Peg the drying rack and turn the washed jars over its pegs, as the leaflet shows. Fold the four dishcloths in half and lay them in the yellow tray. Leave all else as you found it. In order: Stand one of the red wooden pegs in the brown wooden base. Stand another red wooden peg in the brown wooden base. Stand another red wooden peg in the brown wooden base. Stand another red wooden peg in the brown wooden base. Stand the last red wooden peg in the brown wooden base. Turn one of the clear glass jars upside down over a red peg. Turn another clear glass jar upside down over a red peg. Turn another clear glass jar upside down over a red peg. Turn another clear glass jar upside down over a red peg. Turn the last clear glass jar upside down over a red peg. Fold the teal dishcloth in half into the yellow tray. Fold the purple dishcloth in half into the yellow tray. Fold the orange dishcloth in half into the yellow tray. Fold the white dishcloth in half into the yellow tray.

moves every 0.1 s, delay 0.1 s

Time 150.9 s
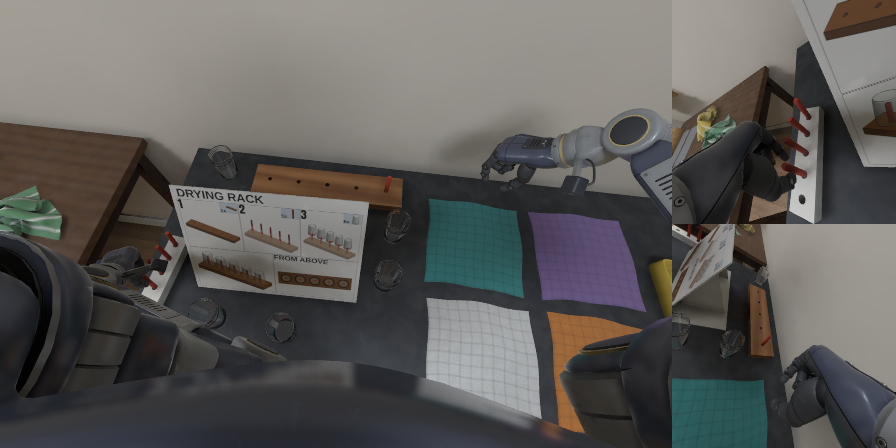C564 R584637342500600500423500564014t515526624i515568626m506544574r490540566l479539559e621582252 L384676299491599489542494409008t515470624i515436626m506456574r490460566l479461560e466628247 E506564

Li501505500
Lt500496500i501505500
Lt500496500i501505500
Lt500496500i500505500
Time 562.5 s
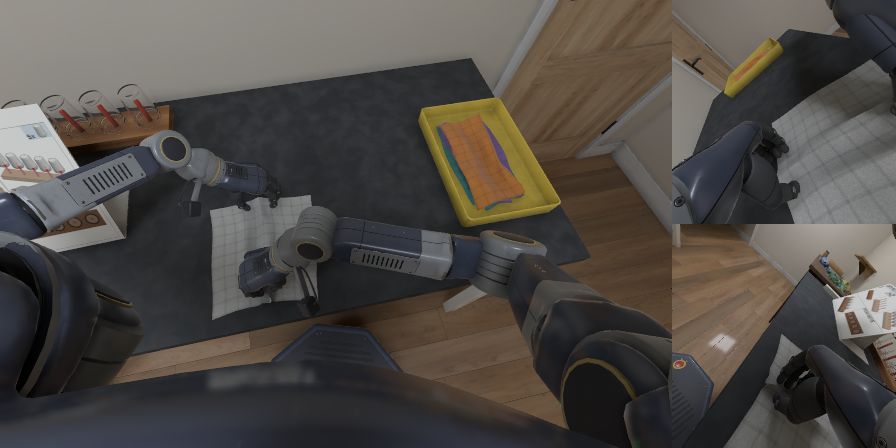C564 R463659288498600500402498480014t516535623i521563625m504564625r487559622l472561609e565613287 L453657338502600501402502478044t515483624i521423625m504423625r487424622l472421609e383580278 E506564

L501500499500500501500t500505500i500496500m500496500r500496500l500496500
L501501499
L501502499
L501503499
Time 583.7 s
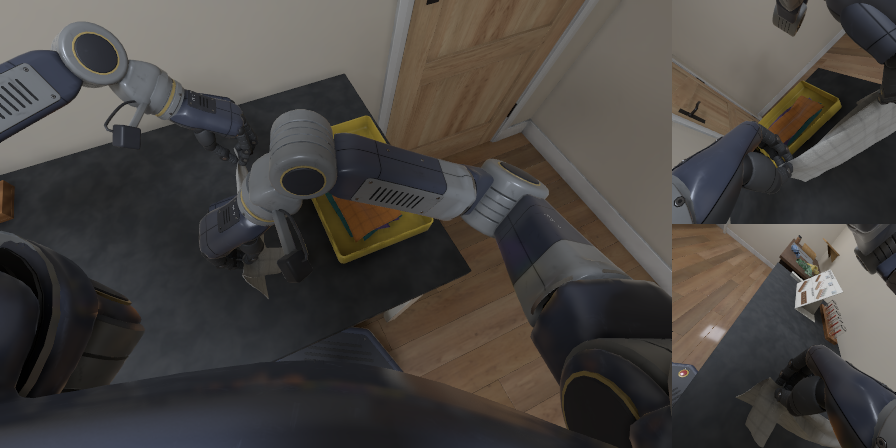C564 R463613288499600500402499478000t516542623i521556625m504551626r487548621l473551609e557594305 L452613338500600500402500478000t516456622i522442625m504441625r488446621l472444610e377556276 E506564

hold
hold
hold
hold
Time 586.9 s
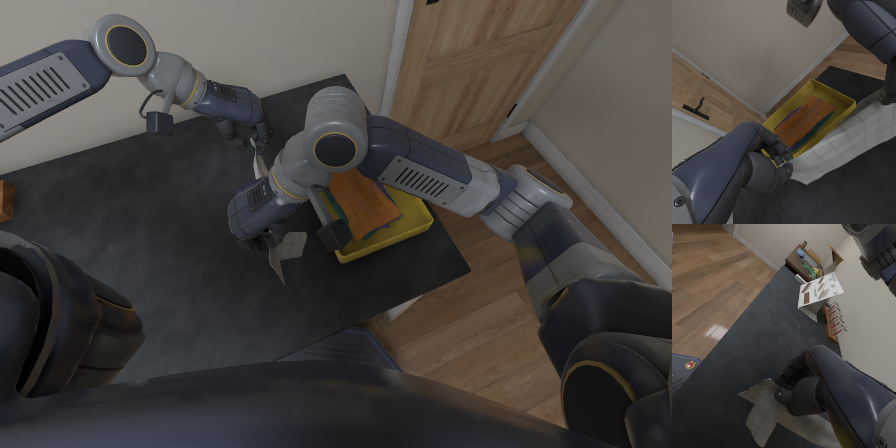C564 R472613295499600500404499473000t516542623i521556625m504551626r487548621l473551609e567596303 L459613344500600499404500473000t516456622i522442625m504441625r488446621l472444610e381556285 E506564

R523499516500497500500 L519500515500497500500
R523499516500496500500 L519501515501496500500
R523499516500496499500 L518501515501496501500
R522499516500497499500 L518500514500496500500
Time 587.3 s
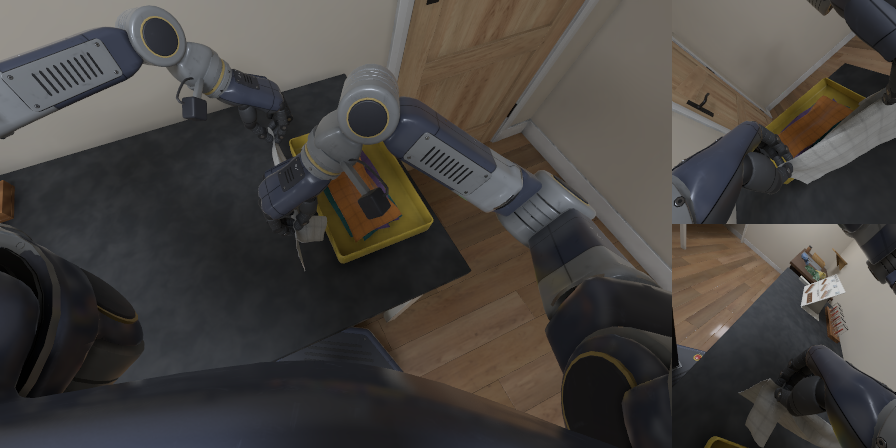C564 R483612304500600500406499467000t516542623i521556625m504551626r487548621l473551609e574596300 L468614352500600500405500467000t516456622i522442625m504441625r488446621l472444610e386554294 E506564

R523499516500497500500 L519500514500497500500e516496519
R523499516500496500500e514496497 L519500514501497500500
R523499515500497500500e513494496 L519499514501497500500
R524499514500498499500 L520500513500497500500
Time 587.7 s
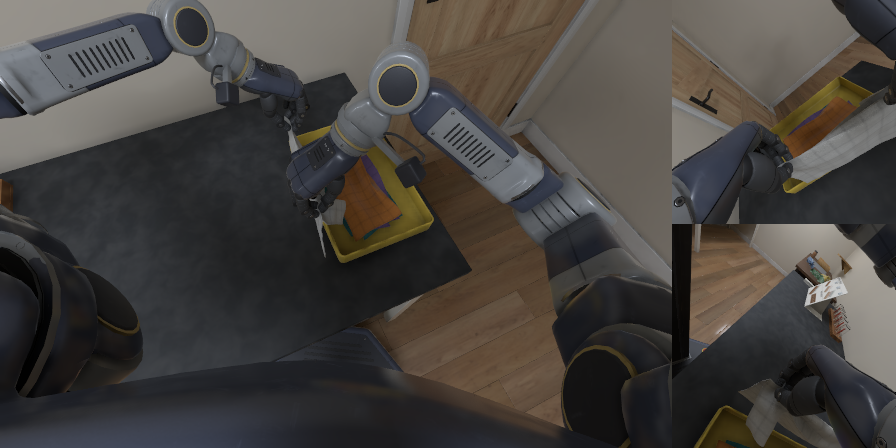C564 R493612312500600500407500462000t516542623i521556625m504551626r487548621l473551609e579595299 L476614359500600500407500462000t516456622i522442625m504441625r488446621l472444610e393552302 E506564

R523500513 L521501513
R523500513 L521501513
R523500513501500500500 L522500512501500500500
R524500512 L522500511
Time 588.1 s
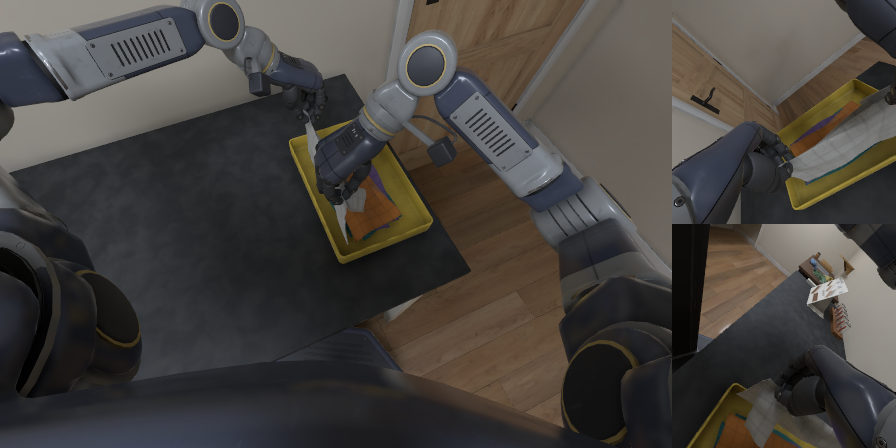C564 R503612318500600500408500461000t516542623i521556625m504551626r487548621l473551609e584594296 L485615366500600499408500460000t516456622i522442625m504441625r488446621l472444610e401553309 E506564

R524500512 L522500511
R523499512 L522500511
R523499512 L522500512e524501514
R524500511 L522500512e523500512
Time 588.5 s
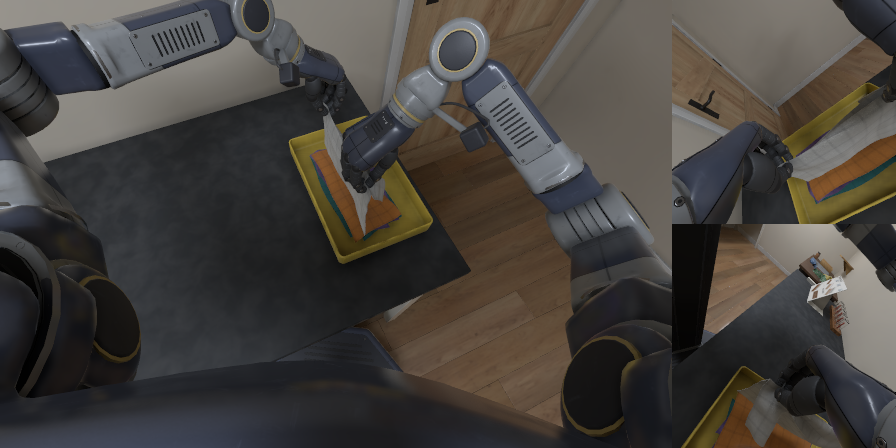C564 R512612324500600500408500460000t516542623i521556625m504551626r487548621l473551609e588594294 L493615371500600500408500460000t516456622i522442625m504441625r488446621l472444610e409554315 E506564

R523500511 L522500511
R523500512e509493499 L521501511
R523500512 L521501511
R523501512 L521502511
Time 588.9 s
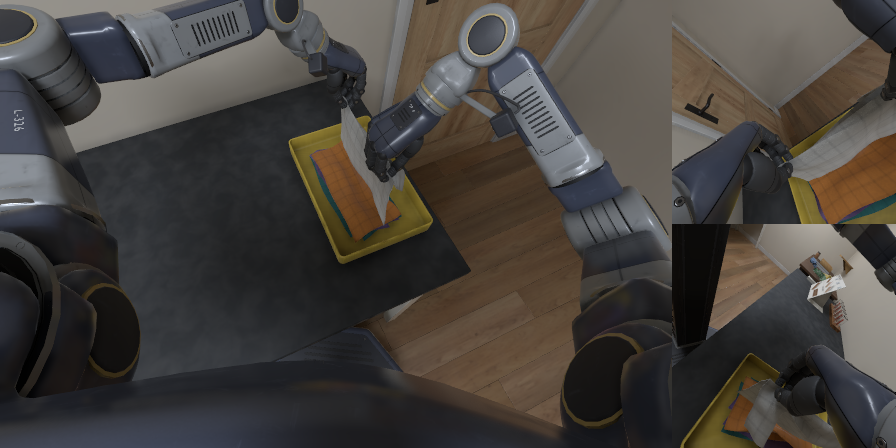C564 R523612330500600500408500460000t516542623i521556625m504551626r487548621l473551609e592592292 L504616377500600500408500460000t516456622i522442625m504441625r488446621l472444610e420554320 E506564

R522504511 L520505511
R521508510 L519509510
R515513507 L514513507
R509516504 L509515504e514508502
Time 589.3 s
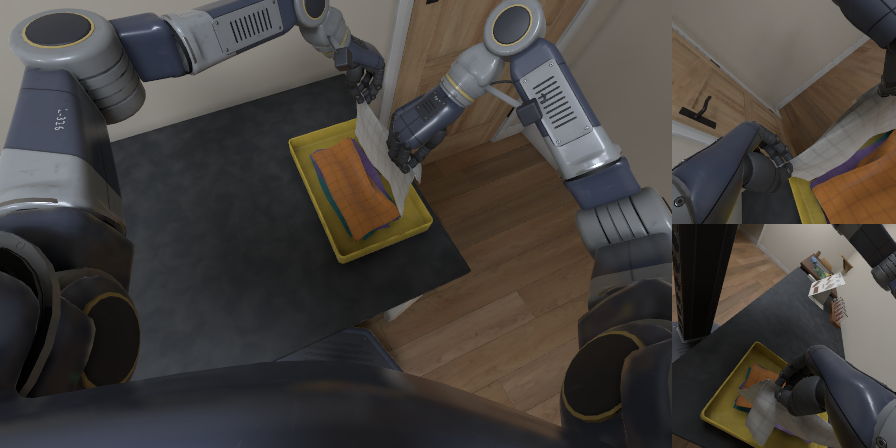C564 R533614336500600500408500460000t516542623i521556625m504551626r487548621l473551609e595591291 L513618382500600499408500460000t516456622i522442625m504441625r488446621l472444610e430558324 E506564

R504514501 L504514502
R501510500 L501510500
R500506499 L499505499
hold
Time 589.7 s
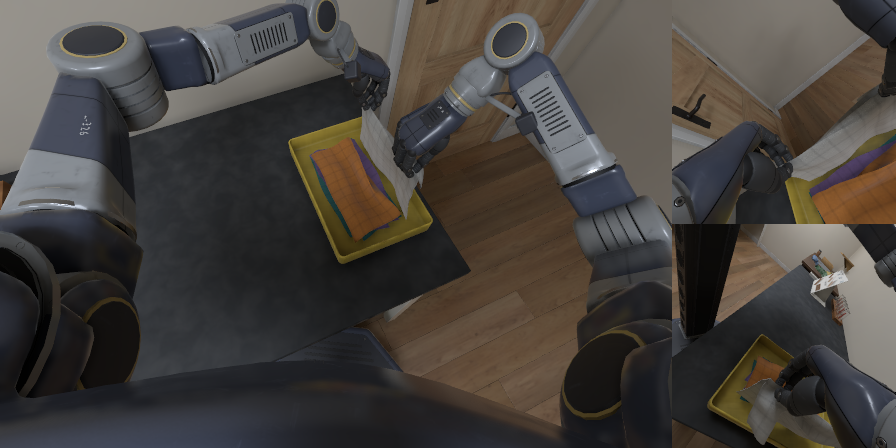C564 R536621337500600500408500460000t516542623i521556625m504551626r487548621l473551609e595593289 L516625384500600500408500460000t516456622i522442625m504441625r488446621l472444610e434561324 E506564

hold
hold
hold
hold
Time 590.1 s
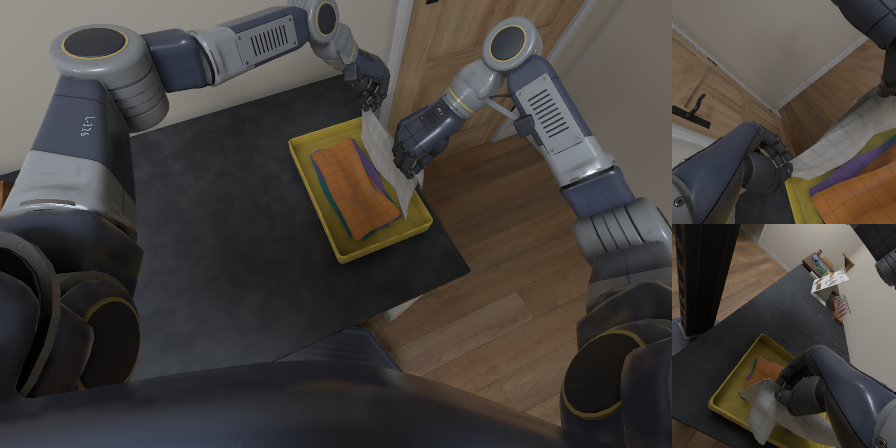C564 R536622337500600500408500460000t516542623i521556625m504551626r487548621l473551609e595594289 L516625384500600500408500460000t516456622i522442625m504441625r488446621l472444610e434561324 E506564

R499498499 L498499499
hold
hold
hold
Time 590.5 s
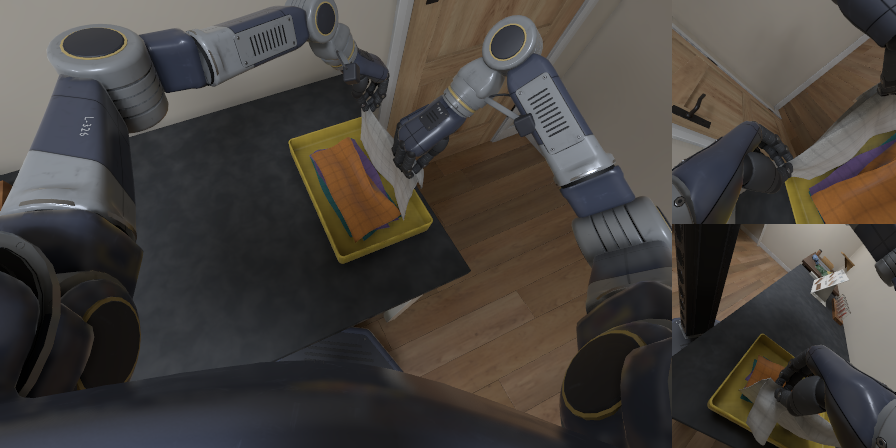C564 R536621337500600501408500460000t516542623i521556625m504551626r487548621l473551609e595594289 L516625384500600500408500460000t516456622i522442625m504441625r488446621l472444610e434561324 E506564

hold
hold
hold
hold
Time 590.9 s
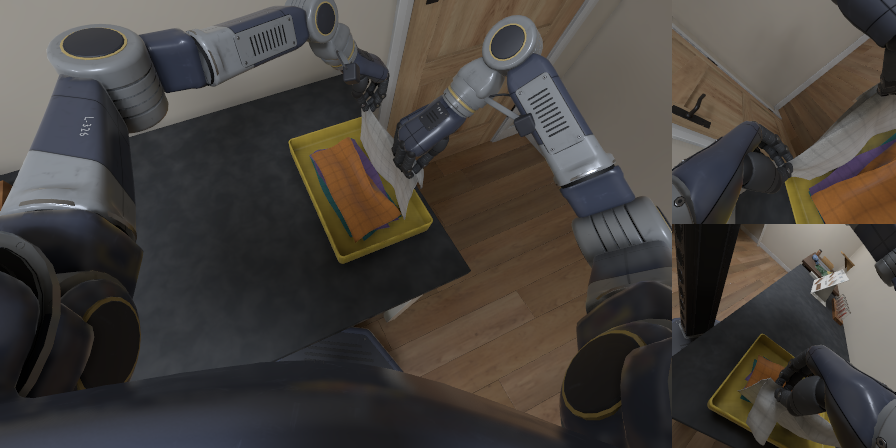C564 R536621337500600501408500460000t516542623i521556625m504551626r487548621l473551609e595594289 L516625384500600500408500460000t516456622i522442625m504441625r488446621l472444610e434561324 E506564

hold
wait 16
R499502499
R498505499 L499500500
R497508499 L498502501
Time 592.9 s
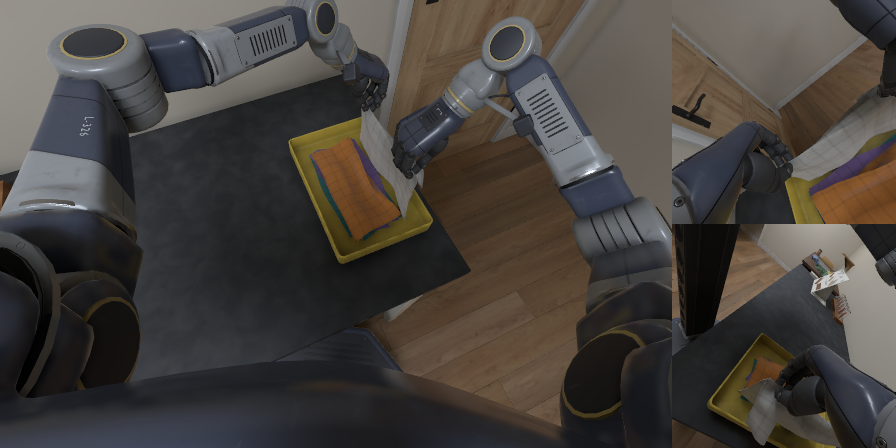C564 R536622337500600500408500460000t516542623i521556625m504551626r487548621l473551609e595594289 L516625384500600500408500460000t516456622i522442625m504441625r488446621l472444610e434561324 E506564

R496509499 L497503501
R493510498 L498502501
R491512497 L499502500
R489512496 L499502499
